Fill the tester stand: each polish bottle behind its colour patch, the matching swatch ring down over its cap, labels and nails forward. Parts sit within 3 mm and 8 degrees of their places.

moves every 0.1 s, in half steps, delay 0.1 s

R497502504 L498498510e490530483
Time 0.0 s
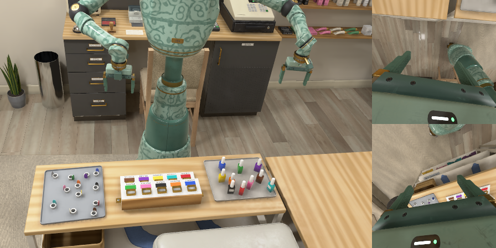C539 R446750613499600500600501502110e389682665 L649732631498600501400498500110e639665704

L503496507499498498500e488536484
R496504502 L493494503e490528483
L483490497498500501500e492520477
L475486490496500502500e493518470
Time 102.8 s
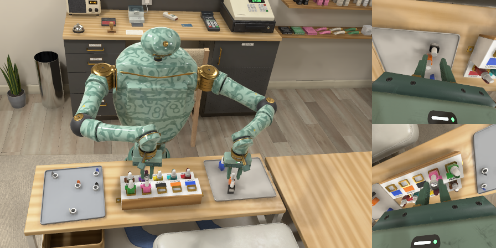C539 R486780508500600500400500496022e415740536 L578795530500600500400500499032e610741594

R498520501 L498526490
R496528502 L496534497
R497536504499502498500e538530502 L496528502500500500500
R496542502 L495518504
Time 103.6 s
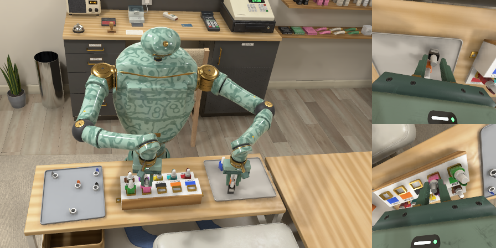C539 R486790508500600500400500499022e416748538 L578803527500600500400500499032e609745593

hold
R496500502500500500512 L495500503500500500468
hold
hold
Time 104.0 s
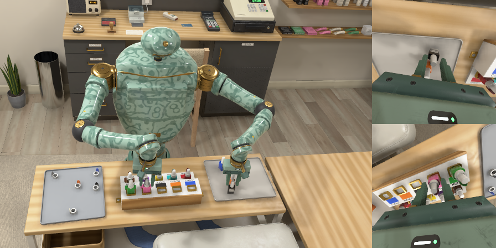C539 R486790508500600500400500499034e416748538 L578803527500600500400500499018e609745593

hold
R497498504 L497496504500502500500
R497476504 L495482503500512500500
R493448503 L494468501500524500500
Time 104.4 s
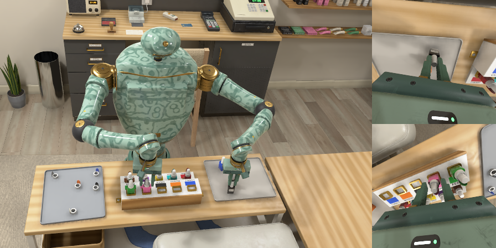C539 R486790508500600500400500499034e416748538 L578802528500600500400500501014e609745593

R483422506499504498500 L487462501500532500500
R469412510499508498500 L482460500500534500500
R437436516500512500500 L477462498501536497500
R406474522502516499500 L471466496501536497500
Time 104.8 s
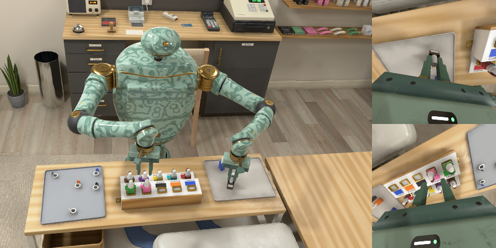C539 R482773509500600499400500503034e412737536 L576794527500600500403500524014e609742592

R392512524502520499500 L465472496500538500500
R391536522503524501500 L464474495500538500500
R396550524503526501500 L464476495500536500500
R400556522503526501500e446534527 L462478494500536500500
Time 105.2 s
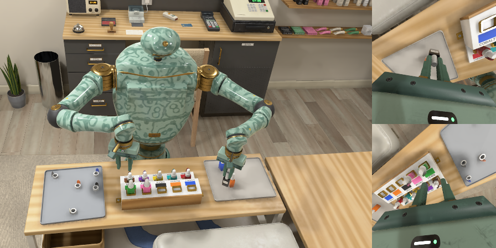C539 R461776514500600499402500518034e392736542 L570789526500600500414500550014e606740588

R402564522502528499500 L460480494500536500500
R408570521500526500500 L460484494500536500500
R416578519500524500500 L459486493500538500500
R426582517500522500500 L459486493500538500500
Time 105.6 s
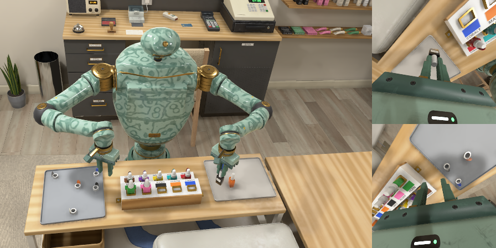C539 R441789518500600499407501537034e375744553 L562785524500600500431500572014e603739583

R444582513501518502500 L457488494500536500500e483516483
R464576508502516499500 L457488494500536500500
R482556504500510500500 L457490494500536500500
R491532504500506500500 L457490494500536500500
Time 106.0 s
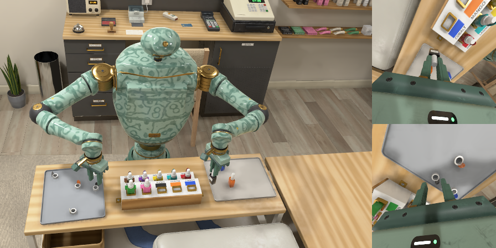C539 R431805520500600500413500549034e367751562 L554782522500600500453500588014e598740577

R497514504 L457492494498538501500
R496506502 L457492494498538501500
L457492494500538500500
L457492494500536500500
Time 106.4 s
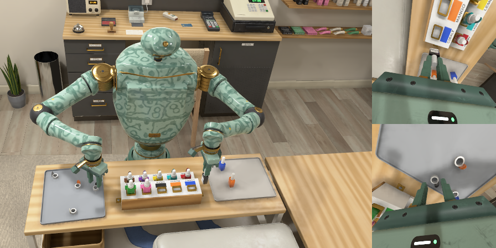C539 R431808520500600500414500551034e367753563 L545780520500600500480500598014e592740572

L457492494500536500500
L457492494499538498500
L457492494497538499500
L457492494498536501500e480522490
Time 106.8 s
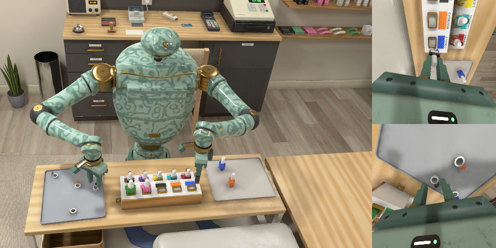C539 R431808520500600500414500550034e367753563 L536779519501600500508500600014e585740567

L457492494500536500500
L457492494500538500500
L457492494500538500500
L457492494500536500500
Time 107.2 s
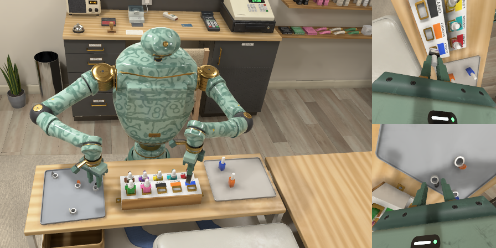C539 R431808520500600500414500550034e367753563 L528777517500600500536500593014e578741563

L457492494498536501500
L457494494498538501500e483504492
L457494494500538500500e481504493
L457494494500536500500
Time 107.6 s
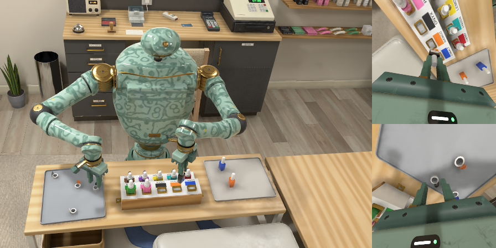C539 R431808520500600500414500550034e367753563 L520776515500600500560500580014e571741560

L455498494500536500500
L455500494498538501500e482506495
L457502494498538501500
L459504493498536501500
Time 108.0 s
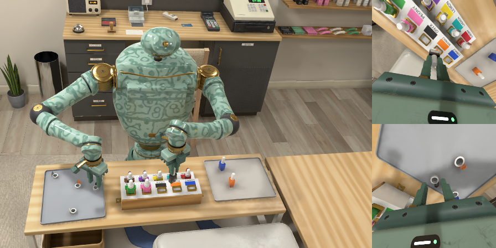C539 R431808520500600500414500550034e367753563 L511775513500600500580500560014e562741557

L460512494500536500500
L462518494500536500500e486518498
L470528497500536500500e495526503
L479532497498536501500
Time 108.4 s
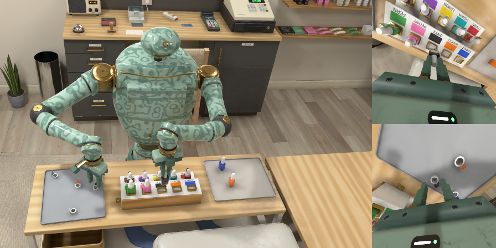C539 R431808520500600500414500550034e367753563 L503778511500600501593500536014e554743555

L488530499498532501500
L494522501499526498500
L495512503499516498500
hold
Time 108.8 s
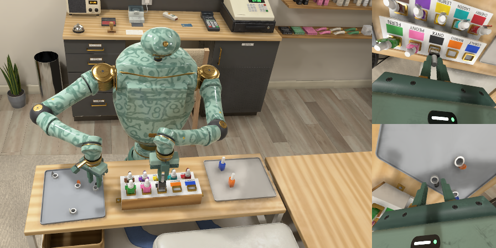C539 R431808520500600500414500550034e367753563 L501784511500600500599500515014e551748556

hold
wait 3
R498506501 L499500503
hold
hold
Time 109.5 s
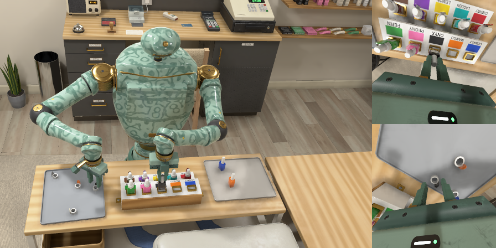C539 R431808520500600500414500550034e367753563 L501784511500600500599500514014e551749556

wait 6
R495510503500498500500 L499504503
R493518503 L499508503
R493530503 L497512504
R495536503 L496514502
